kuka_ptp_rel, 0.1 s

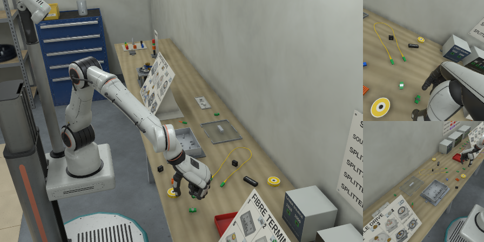R joints 56 19 96 11 61 -71, 449 -423 82, -16 15 -98, 95 -23 -19, 39, tips 22 24 177, 22 106 178, 9 62 106, -14 57 94, -30 56 85. Torso joints 405. Base. Camera 189 -1406 952, 21 85 -48, 97 -25 -4

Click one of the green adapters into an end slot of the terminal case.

PTP_REL {A1 0.15, A2 1.12, A3 -0.95, A4 0.15, A5 0.07, A6 0.67}
GRIP(25.7)
SET_thumb({thumb_x 0.0, thumb_y 3.2, thumb_z 0.0})
SET_index({index_x 0.1, index_y -4.1, index_z 0.0})
